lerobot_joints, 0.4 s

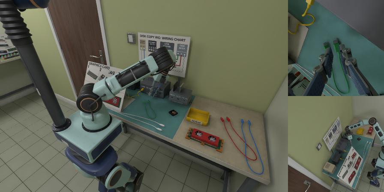R joints 49 64 59 83 -33 76 -36, 517 -50 923, -26 33 -91, 68 -60 -42, 18. Torso joints 381. Base. Camera -301 -499 1527, 70 45 -56, 53 -85 -2
{"j1.pos": 48.6, "j2.pos": 63.9, "j3.pos": 59.5, "j4.pos": 82.6, "j5.pos": -32.9, "j6.pos": 76.2, "j7.pos": -35.9, "grip.pos": 13, "t1.pos": 381.4, "forward.pos": 0.0, "left.pos": 0.0, "turn_left.pos": 0.0}

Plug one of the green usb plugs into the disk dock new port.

{"j1.pos": 45.9, "j2.pos": 65.0, "j3.pos": 56.1, "j4.pos": 85.5, "j5.pos": -35.7, "j6.pos": 74.1, "j7.pos": -34.7, "grip.pos": 13, "t1.pos": 381.4, "forward.pos": 0.0, "left.pos": 0.0, "turn_left.pos": 0.0}
